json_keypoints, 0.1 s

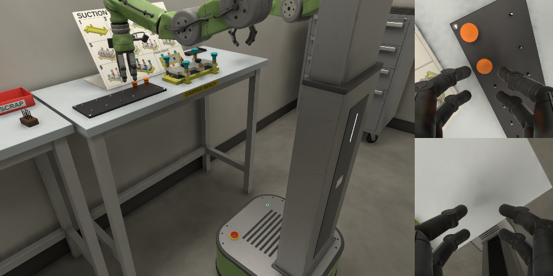R 449 -278 956, 0 0 -100, -59 -81 0, 40, tips 19 -28 147, 18 28 147, -18 28 146, -18 -28 147. L 537 281 923, 1 0 -100, -91 41 -1, 33, tips 18 25 147, 18 -25 147, -18 -25 147, -18 25 147. Base. Camera -385 821 1258, 60 -62 -51, -72 -69 -2
{"right": {"points": [449.7, -277.7, 1075.9, 467.0, -253.8, 955.8, 431.7, -302.1, 956.0], "thumb": [18.9, -28.3, 146.8], "index": [18.4, 27.5, 146.9], "middle": [-18.4, 27.9, 146.3], "ring": [-18.4, -27.9, 146.8]}, "left": {"points": [535.9, 281.5, 1042.7, 512.2, 292.1, 922.5, 560.9, 270.1, 922.9], "thumb": [18.4, 24.8, 146.8], "index": [18.4, -24.6, 146.7], "middle": [-18.4, -25.1, 146.6], "ring": [-18.4, 24.7, 146.9]}, "base": [0.0, 0.0, 0.000]}

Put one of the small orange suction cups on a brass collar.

{"right": {"points": [449.8, -277.7, 1075.8, 467.2, -253.7, 955.7, 431.7, -302.2, 955.9], "thumb": [18.9, -28.8, 146.8], "index": [18.4, 28.3, 147.3], "middle": [-18.4, 28.0, 146.2], "ring": [-18.4, -28.2, 146.9]}, "left": {"points": [536.0, 280.9, 1036.5, 511.7, 291.9, 916.4, 560.7, 269.7, 916.5], "thumb": [18.4, 24.7, 146.2], "index": [18.4, -24.9, 146.8], "middle": [-18.4, -25.0, 147.0], "ring": [-18.4, 25.0, 147.0]}}
